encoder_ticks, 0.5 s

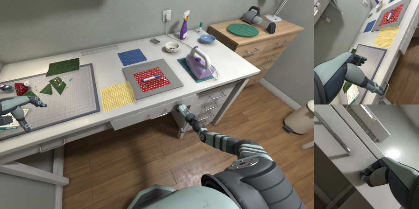R joints 15 47 123 67 -38 -13 -118, 559 -339 23, 75 12 -65, 64 12 76, 0, tips 12 34 103, 18 42 105, 3 37 103, -10 39 101. L joints 153 53 36 111 46 -13 -53, 503 269 356, -1 -1 -100, -94 35 0, 81, tips 13 10 103, 18 -89 104, 3 -89 105, -11 -90 102. Torso joints 729. Base. Head -22 52. Camera 120 -27 736, 57 -23 -79, -37 -93 0
2224,2583,3444,2815,1618,1903,708,0,12,34,103,18,42,105,3,37,103,-10,39,101,3785,2653,2460,3308,2571,1906,1440,81,13,10,103,18,-89,104,3,-89,105,-11,-90,102,729,0,0,2048,1799,2639

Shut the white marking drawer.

2259,2562,3443,2762,1641,1885,720,0,13,37,102,19,41,105,3,42,105,-10,43,102,3782,2650,2461,3305,2569,1905,1441,81,13,10,103,18,-89,104,3,-89,105,-11,-90,102,729,0,0,2048,1798,2639
